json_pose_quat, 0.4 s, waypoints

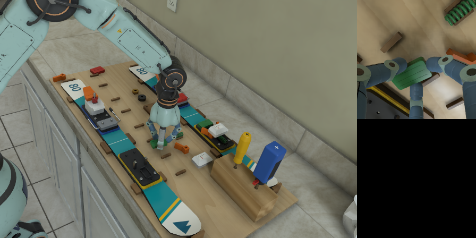R 464 -170 48, 0 0 -100, 31 -95 0, 30, tips 0 -22 146, 20 11 146, -21 12 146. Base. Camera -25 -763 750, 53 58 -62, 80 -59 13
{"arm": {"position": [0.464, -0.170, 0.048], "rotation": [0.002, -0.987, -0.158, -0.001], "gripper": 0.030, "thumb": [0.000, -0.022, 0.146], "index": [0.020, 0.011, 0.146], "middle": [-0.021, 0.012, 0.146]}, "base": [0.000, 0.000, 0.000]}

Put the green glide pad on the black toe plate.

{"arm": {"position": [0.431, -0.168, 0.075], "rotation": [0.002, -0.988, -0.154, -0.001], "gripper": 0.014, "thumb": [0.000, -0.017, 0.145], "index": [0.014, 0.008, 0.144], "middle": [-0.014, 0.008, 0.144]}}
